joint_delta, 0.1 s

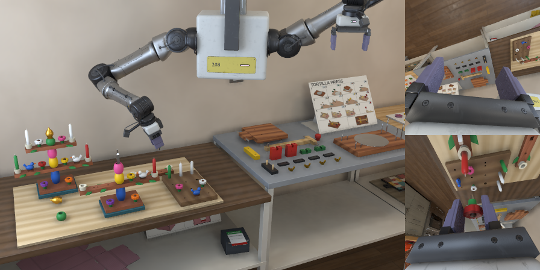R joints 13 66 -41 126 74 -78 -74, 299 -290 278, -17 29 -94, -86 -51 0, 33. L joints -9 124 23 106 126 -91 26, 405 414 719, 0 0 -100, 0 -100 0, 94. Torso joints 615. Base. Camera 1999 90 1037, -92 -10 -39, -11 99 0

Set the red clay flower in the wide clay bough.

R548526531471576462455496 B500500500
